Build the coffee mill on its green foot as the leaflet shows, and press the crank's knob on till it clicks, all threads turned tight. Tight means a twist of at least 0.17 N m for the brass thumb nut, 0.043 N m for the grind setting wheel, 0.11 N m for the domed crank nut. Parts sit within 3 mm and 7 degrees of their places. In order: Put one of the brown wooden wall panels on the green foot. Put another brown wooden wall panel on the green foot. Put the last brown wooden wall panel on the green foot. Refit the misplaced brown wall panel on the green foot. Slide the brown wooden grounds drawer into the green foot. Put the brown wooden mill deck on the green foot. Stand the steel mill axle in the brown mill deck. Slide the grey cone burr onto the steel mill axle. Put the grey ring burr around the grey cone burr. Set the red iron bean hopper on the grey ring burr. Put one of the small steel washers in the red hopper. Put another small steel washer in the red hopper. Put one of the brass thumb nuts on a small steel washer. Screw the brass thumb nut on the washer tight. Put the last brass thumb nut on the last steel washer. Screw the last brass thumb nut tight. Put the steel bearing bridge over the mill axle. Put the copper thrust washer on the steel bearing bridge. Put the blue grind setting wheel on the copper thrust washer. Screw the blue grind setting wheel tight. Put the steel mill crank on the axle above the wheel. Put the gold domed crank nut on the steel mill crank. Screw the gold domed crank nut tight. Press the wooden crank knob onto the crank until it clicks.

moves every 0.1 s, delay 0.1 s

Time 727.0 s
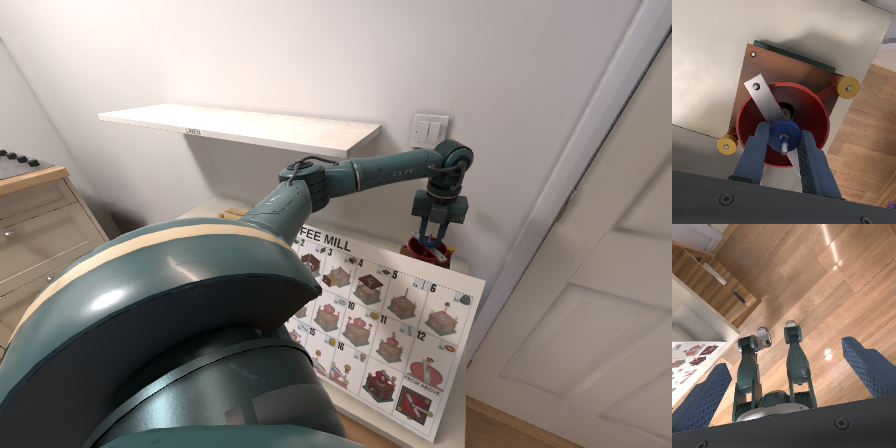C535 R595539249500600501554500416110e597498175 L557598373500600501590500456029e485552357 E557534

L500511500500560501500
L500512500500560501500
L499512500500560501500
L499511500500559501500
L499511500500559501500
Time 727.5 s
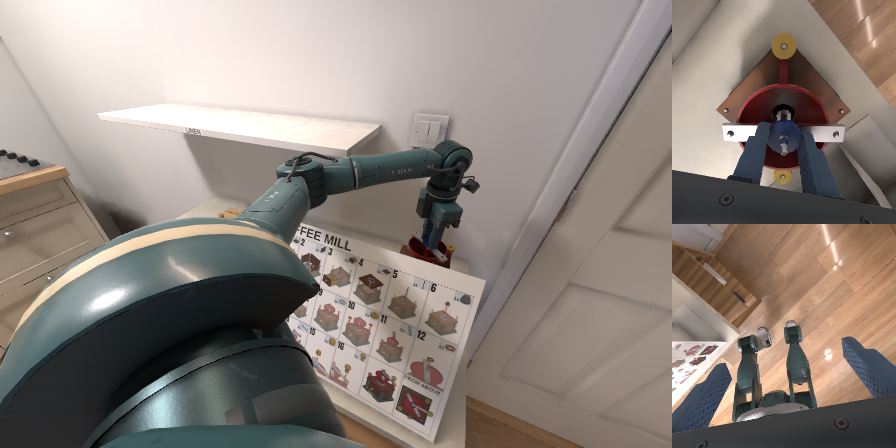C534 R595538249500600501554501416110e597497175 L557598373501600501503501400029e484551357 E557534

L500511500500560501500
L500511500500560502500
L500511500500560502500
L499511500500560501500
L499511500500560501500
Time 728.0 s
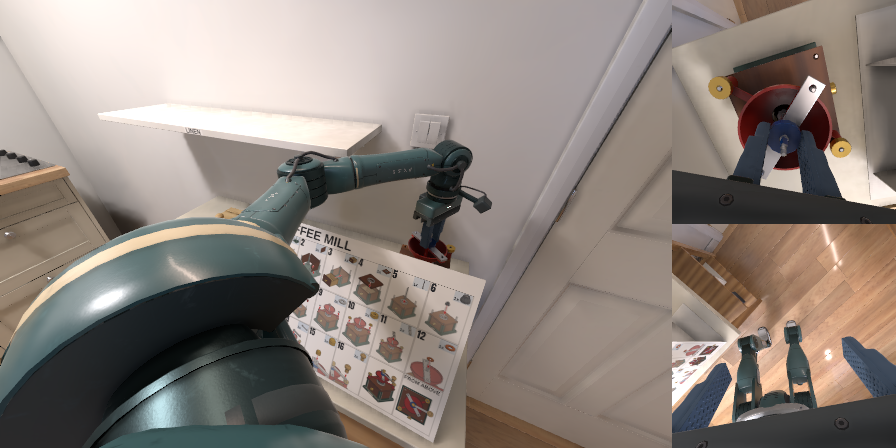C534 R595538249500600501554500416110e597497175 L557598373500600500413500451029e484550357 E557534

L499510500500560501500
L500510500500559501500
L500510500500554501500
L499510499500546501500
L499510499500529501500
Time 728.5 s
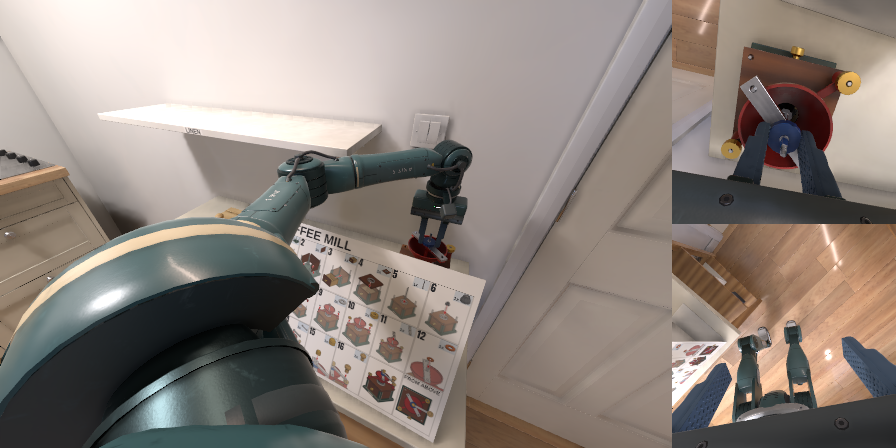C534 R595538249500600501554500416110e597497175 L557598373500600500413500549029e484550357 E557534

hold
hold
hold
L499505500
L499500500
L499499500
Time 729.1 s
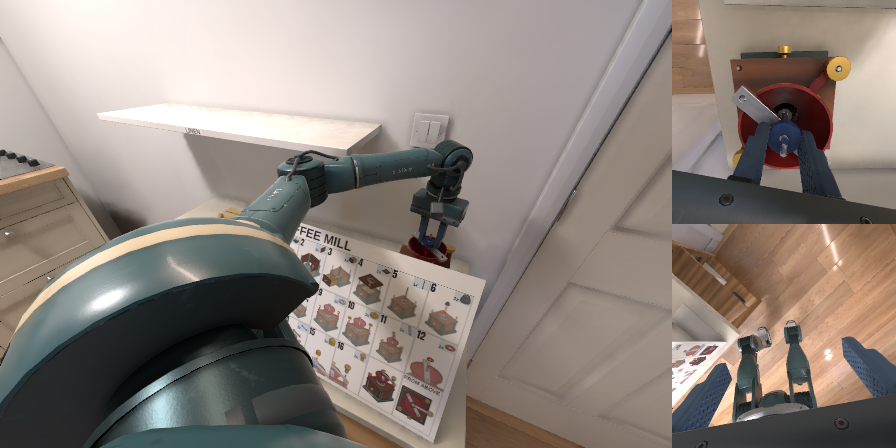C535 R595538249500600501554500416110e597497175 L557598373500600500422500563029e484550357 E557534

L500499500500500500510
L500499500500500500506
hold
hold
hold
hold
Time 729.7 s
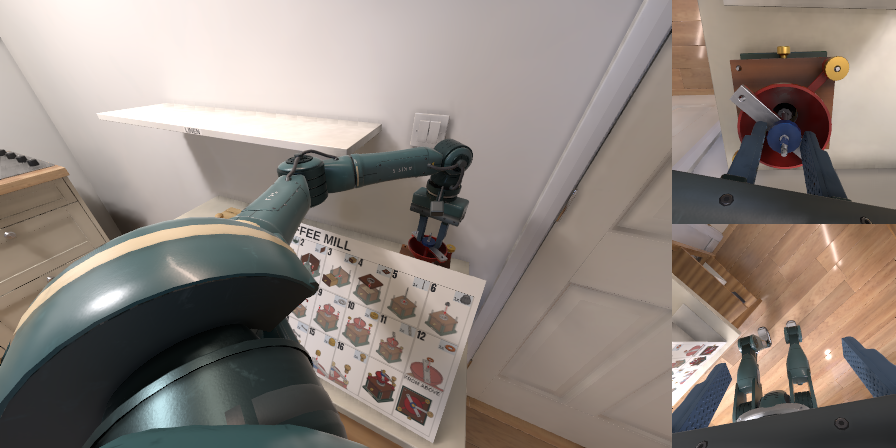C535 R595538249500600501554500416110e596497175 L557598373499600499422500563035e484550357 E557534

L500490500
L500480500
L499475499
L498476499501497500500
L493482500504491499500e491489502
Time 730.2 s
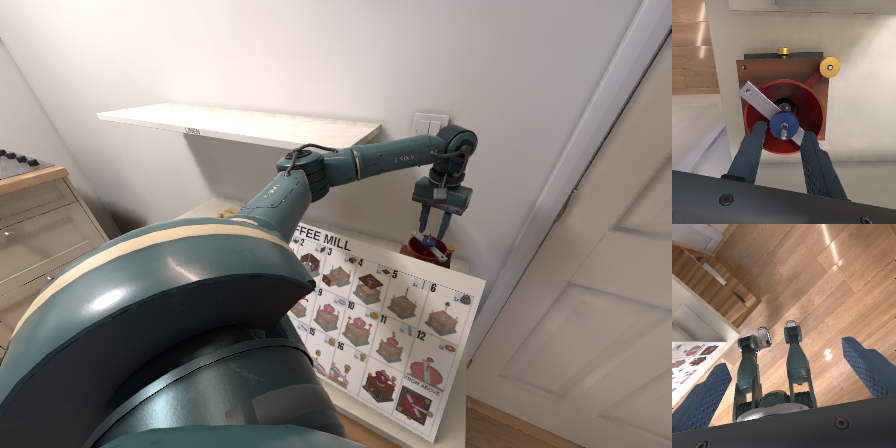C535 R595538249500600501554500416110e596497175 L557590372499600500422500563035e484547357 E557534

L487488500506486498496
L480496500508480497500
L476502500509475497500
L474509501509473496500
L474515502509472495500
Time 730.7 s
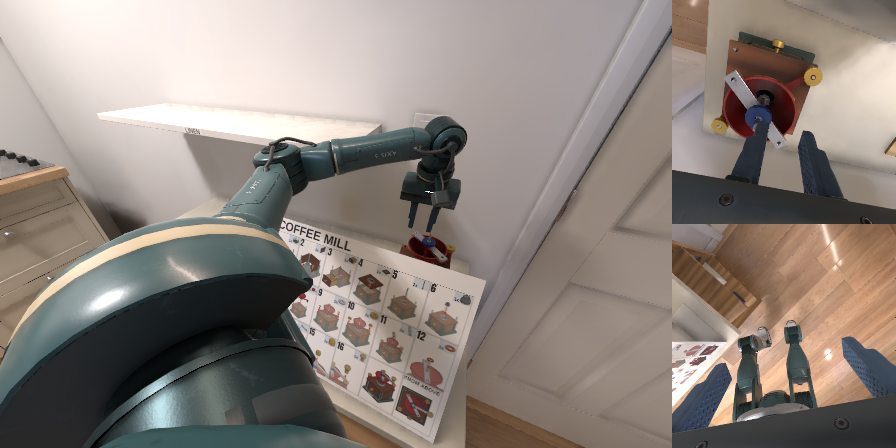C535 R595538249500600501554500416110e597497175 L547586372501599514405497532031e475545358 E557534

L474522503508472495500
L472528504506472495500
L470535506504473496500
L468539509502474497500
L466540512501477498500
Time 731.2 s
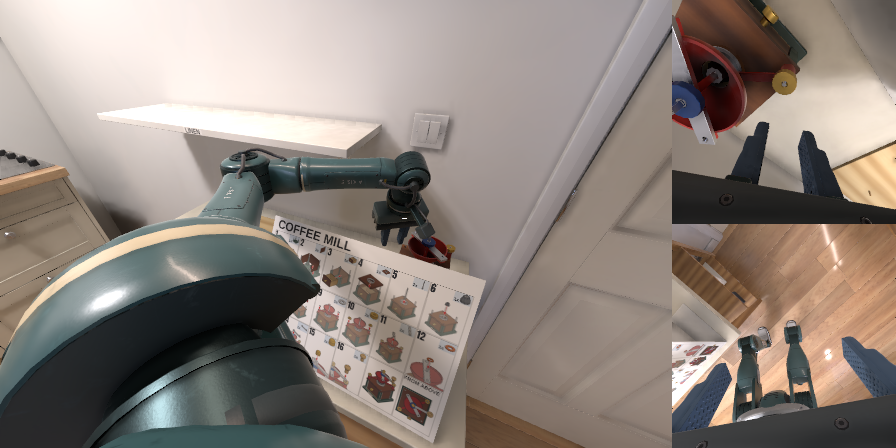C535 R595538249500600501554500416110e597497175 L532601375499596527402504482031e459548356 E557534

L464539515499480499500
L461533518497484501500
L458526521496487502500
L455518523496489502500
L453512523495491502500
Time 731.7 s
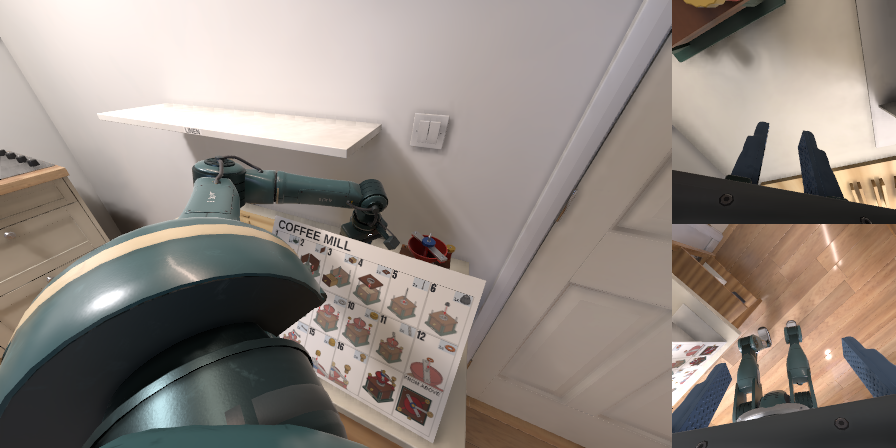C535 R595538249500600501554500416110e596497174 L511619384490597522413502451031e447550353 E557534

L452507523495492501500
L451505522495493501500
L450504520496493501500
L450503518496492500500
L449504515498491498500
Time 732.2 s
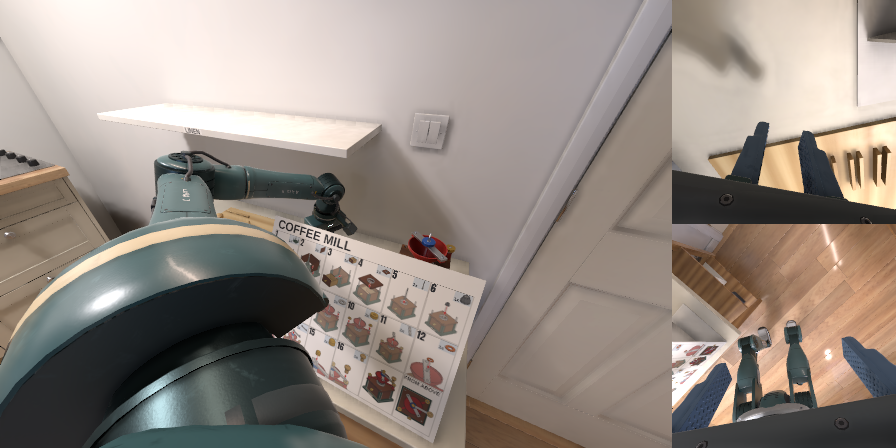C535 R595538249500600501554500416110e597497174 L484622395486598511421496439031e435546348 E557534

L448506513499490498500
L448507511499489498500
L448507509500488497500e482493487
L448507506500487496500e481496485
L448506505500487495500e483495485
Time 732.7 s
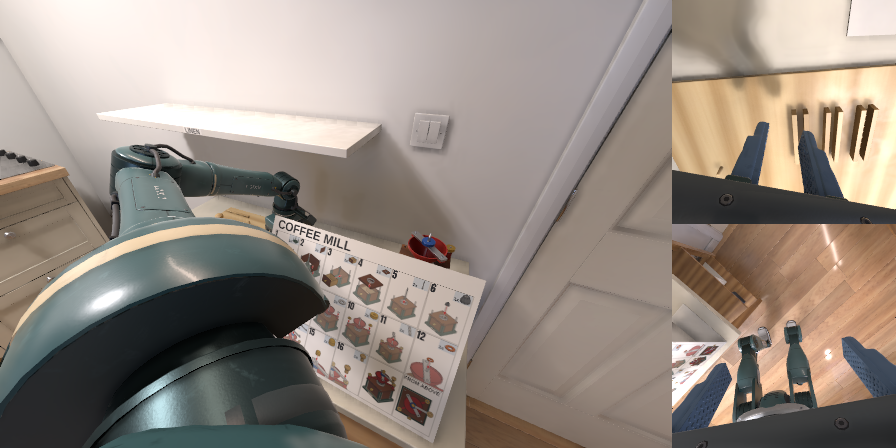C535 R595538249500600501554500416110e596497174 L456625401489599507435498424031e425541341 E557534

L447504504499488495500
L447501503499488496500
L447498502498489496500
L447496500496491497500
L448497497496494497500
